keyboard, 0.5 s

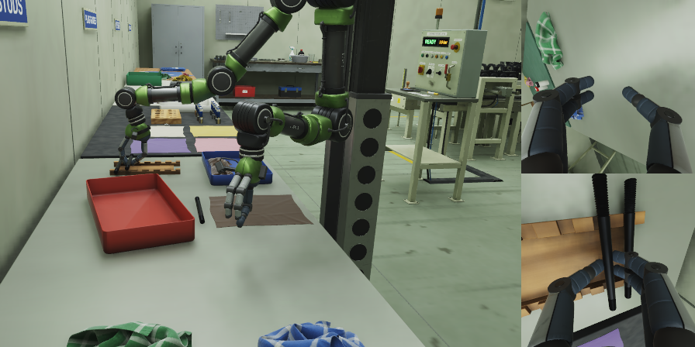R -470 459 1644, -29 96 -5, -94 -29 -17, 8, tips 0 -12 145, 12 12 146, -12 12 146. L -39 396 977, -20 77 -61, 24 64 73, 40, tips 0 29 145, 12 -28 146, -12 -28 146. Base. Camera 1316, 1 29 96, 100 -4 0

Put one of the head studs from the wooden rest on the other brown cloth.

R> d39 r26 s5 k2 j7 x8 index 0 -1 -1
